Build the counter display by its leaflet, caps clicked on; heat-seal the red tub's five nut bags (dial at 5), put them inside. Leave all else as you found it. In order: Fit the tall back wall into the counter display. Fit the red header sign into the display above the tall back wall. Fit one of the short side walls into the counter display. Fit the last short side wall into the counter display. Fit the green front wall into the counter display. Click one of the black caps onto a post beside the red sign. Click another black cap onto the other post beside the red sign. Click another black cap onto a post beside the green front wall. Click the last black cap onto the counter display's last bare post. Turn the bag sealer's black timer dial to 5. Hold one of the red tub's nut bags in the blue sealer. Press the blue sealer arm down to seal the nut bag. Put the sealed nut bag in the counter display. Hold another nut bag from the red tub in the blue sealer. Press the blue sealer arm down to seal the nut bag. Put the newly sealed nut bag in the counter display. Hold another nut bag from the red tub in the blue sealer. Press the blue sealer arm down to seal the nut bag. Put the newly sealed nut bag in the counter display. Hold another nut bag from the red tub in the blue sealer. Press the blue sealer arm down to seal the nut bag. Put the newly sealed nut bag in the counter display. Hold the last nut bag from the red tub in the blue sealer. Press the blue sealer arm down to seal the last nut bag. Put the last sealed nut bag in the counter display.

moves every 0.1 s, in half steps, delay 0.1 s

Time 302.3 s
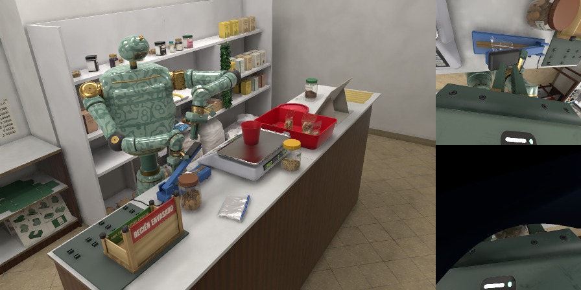C526 R435733635503600497438500422055e362681633 L460680629480595475435467431013e512625703

R456468534483500479500
R458458530481498475500
R471458520482492473500
R486462507484484473500
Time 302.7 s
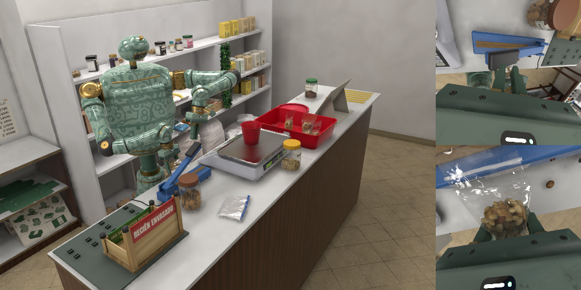C526 R428725639519597486440501420055e348686629 L460680629480595474435467431013e512625703

R494462500484480473500
R496458494484478473500
R498456492484478471500
R501456490484480471500
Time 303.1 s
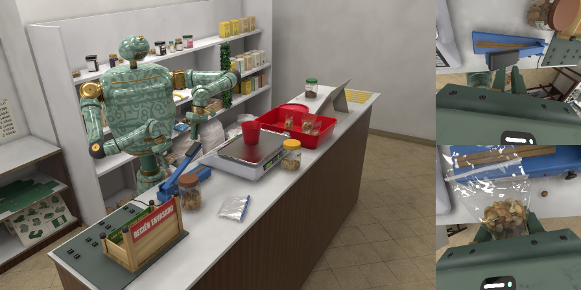C526 R427717638541589480453502412055e338687627 L460680629480595474435467431013e512625703

R505456490484480471500
R507456490486480471500
R509462490490478471500
R510468493494478470500 L500496500
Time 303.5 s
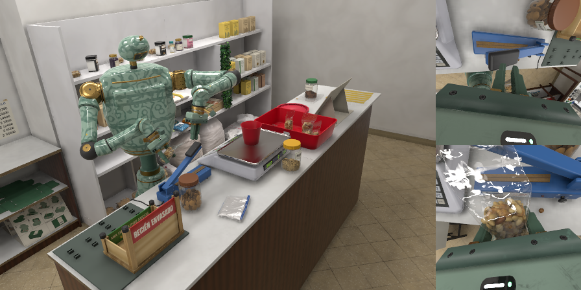C526 R428708636562576479467501406055e328685624 L460680629480595474435467431013e512625703

R512470493496478468500 L500472500
R512470495498478468500 L498444502500500500503e496468500
R512470495500476468500 L490424501500500498500e492452496
R512472495500476468500 L478418501502504496516
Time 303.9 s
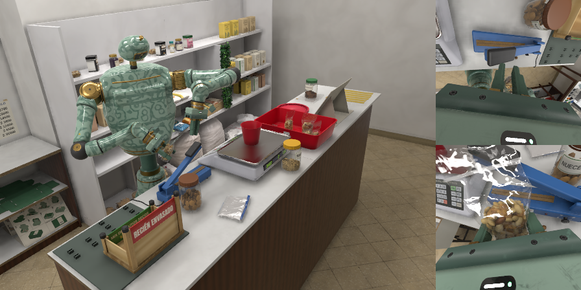C526 R431702635580559490484505401055e318683622 L459670629480595474435467431016e511619703

R512472493500478468500 L472436502506516492500
R514470493500478468500 L468460502511526487515
R516470493500478468500 L462474502513530485500
R516470493500476468500 L456480503513532483516
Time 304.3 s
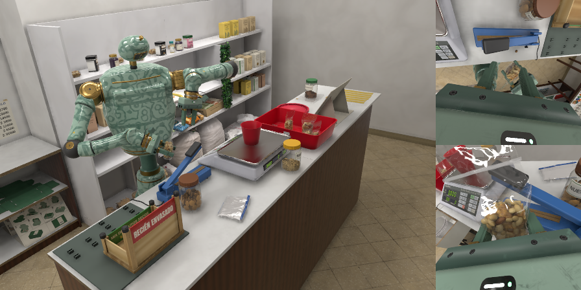C526 R435696634592539504501507400055e312680620 L452660630484597483423478441046e506611695

R514470495500476468500 L454480503511532485500
R512468495500478468500 L454480503511532485515
R512468495500478468500 L454480503513530485500
R512470493500478468500 L456482503511528485507
